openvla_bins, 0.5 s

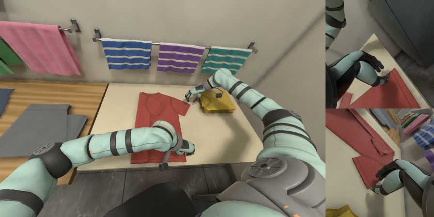R 176 -49 669, -10 62 78, -99 -14 -1, 22, tips 13 22 104, 18 56 105, 4 57 106. L 89 193 465, -2 62 79, -99 8 -8, 22, tips 13 -22 104, 18 -57 105, 3 -56 105. Base. Head -26 39. Camera 1266, 9 -62 -78

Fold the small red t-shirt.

127 128 128 128 129 128 70 128 128 128 128 128 128 128 128 128 127 128 128 128 129 128 69 128 128 128 128 128 128 128 128 128 128 129 128 128 128
